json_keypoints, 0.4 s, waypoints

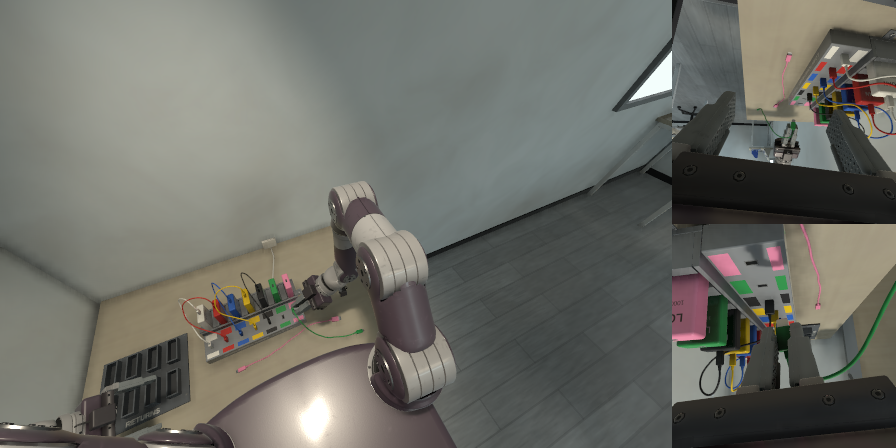R 362 -43 123, 4 73 -68, -100 -2 -9, 15. L 246 343 192, 15 -66 -73, 99 8 13, 94. Base. Camera 14 -29 908, 61 -26 -75, -39 -92 0
{"right": {"points": [357.1, -130.9, 204.4, 379.7, -42.4, 124.6, 345.1, -43.0, 121.6]}, "left": {"points": [227.6, 422.7, 279.3, 302.5, 347.7, 199.1, 189.9, 338.2, 184.0]}, "base": [0.0, 0.0, 0.000]}

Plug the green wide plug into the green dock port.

{"right": {"points": [388.6, -87.8, 162.1, 398.1, -3.0, 77.2, 378.1, -3.3, 77.0]}, "left": {"points": [227.4, 423.1, 279.1, 302.2, 347.9, 199.1, 189.6, 338.4, 184.0]}, "base": [0.0, 0.1, 0.000]}
